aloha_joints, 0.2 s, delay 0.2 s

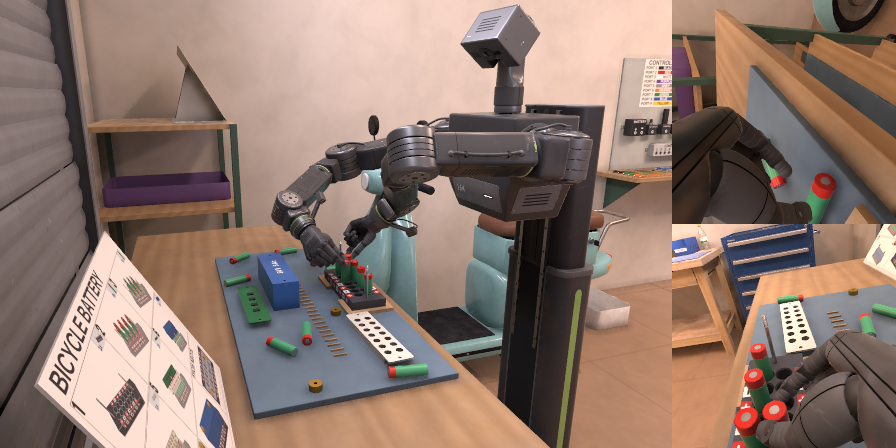R joints 77 32 -97 77 145 -64 -30, 451 -21 84, -72 26 -64, 34 94 0, 8, tips 13 25 105, 13 53 106, 5 38 52, -9 36 47, -18 35 42. L joints 95 -3 -118 114 29 -60 39, 390 -148 55, 64 12 -76, -1 99 14, 13, tips 12 -21 105, 12 -58 105, 5 -36 62, -8 -34 55, -18 -33 50. Torso joints 717. Base. Camera 791 997 461, -29 -92 -26, -95 30 -1
[1.657, -0.054, -2.056, 1.989, 0.507, -1.049, 0.684, 0.16, 0.012, -0.021, 0.105, 0.012, -0.058, 0.105, 0.005, -0.036, 0.062, -0.008, -0.034, 0.055, -0.018, -0.033, 0.050, 1.345, 0.551, -1.688, 1.348, 2.525, -1.110, -0.518, 0.10, 0.013, 0.025, 0.105, 0.013, 0.053, 0.106, 0.005, 0.038, 0.052, -0.009, 0.036, 0.047, -0.018, 0.035, 0.042, 0.717, 0.000, 0.000, 0.000]

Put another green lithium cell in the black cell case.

[1.645, -0.053, -2.061, 1.982, 0.496, -1.047, 0.683, 0.17, 0.012, -0.021, 0.105, 0.012, -0.057, 0.105, 0.005, -0.037, 0.062, -0.008, -0.034, 0.055, -0.018, -0.033, 0.049, 1.373, 0.560, -1.687, 1.368, 2.513, -1.122, -0.503, 0.16, 0.014, 0.021, 0.105, 0.013, 0.056, 0.106, 0.005, 0.037, 0.053, -0.008, 0.036, 0.047, -0.018, 0.035, 0.042, 0.717, 0.000, 0.000, 0.000]
